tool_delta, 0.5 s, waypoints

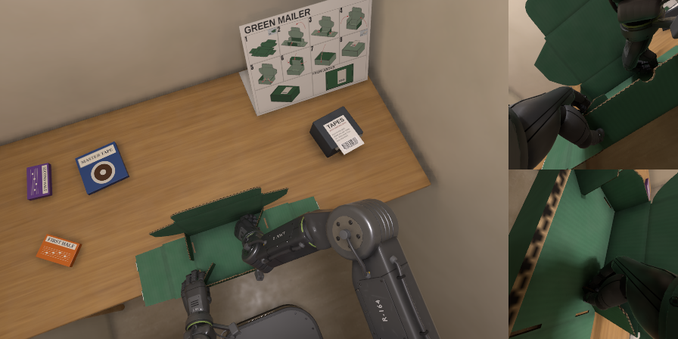R -3 973 160, 42 82 38, -89 28 36, 0, tips 12 31 105, 17 42 103, 3 42 104, -11 40 101, -23 42 92. L -137 936 4, 2 94 33, 35 30 -89, 26, tips 11 -23 103, 18 -60 105, 3 -63 104, -11 -63 102, -23 -65 92. Base. Camera 1788, 0 94 34, 100 0 0

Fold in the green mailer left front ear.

R503501506500500499500t502516494i501499500m501499499r501499500l500500500 L516500500495494515474t504476492i499521495m500514498r500511500l500511500 B500500500
